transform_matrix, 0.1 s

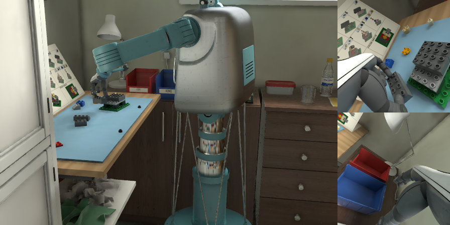R 300 -467 284, 0 0 -100, 100 0 0, 96, tips 15 -12 123, 21 106 124, 4 106 125. L 469 207 66, -1 1 -100, -95 31 2, 30, tips 15 -16 108, 16 -78 108, 6 -44 66. Base. Camera -590 1696 557, 41 -86 -29, -90 -43 0
right matrix: 0.000 1.000 0.000 0.300 1.000 0.000 0.000 -0.467 0.000 0.000 -1.000 0.284; gripper: 0.096; thumb: 0.015 -0.012 0.123; index: 0.021 0.106 0.124; middle: 0.004 0.106 0.125
left matrix: -0.308 -0.951 -0.013 0.469 -0.951 0.308 0.013 0.207 -0.009 0.017 -1.000 0.066; gripper: 0.030; thumb: 0.015 -0.016 0.108; index: 0.016 -0.078 0.108; middle: 0.006 -0.044 0.066
base: 0.000 0.000 0.000

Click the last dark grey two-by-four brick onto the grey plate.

right matrix: 0.000 1.000 0.000 0.300 1.000 0.000 0.000 -0.468 0.000 0.000 -1.000 0.284
left matrix: -0.066 -0.998 -0.008 0.450 -0.998 0.066 0.001 0.173 0.000 0.008 -1.000 0.070; gripper: 0.015; thumb: 0.016 -0.021 0.106; index: 0.017 -0.072 0.107; middle: 0.006 -0.044 0.063
